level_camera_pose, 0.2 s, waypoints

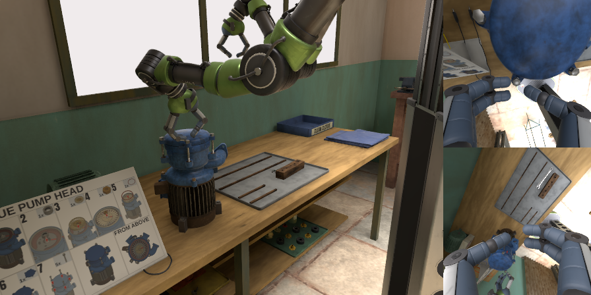R 49 54 1337, 0 100 -1, 99 0 -12, 18, tips 0 -18 130, 12 17 131, -12 17 131. L -115 270 926, 4 100 9, 87 -8 49, 18, tips 0 18 129, 12 -18 131, -12 -16 130. Base. Camera 592, -1 31 95, 100 4 0
R512513584500600499599500488018t500500500i500500500m500500500 L471567481504600509587492549018t500500500i500500500m500500500 B500500500

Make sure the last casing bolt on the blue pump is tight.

Ri500500499m500501500 L471566481504600509587492549018
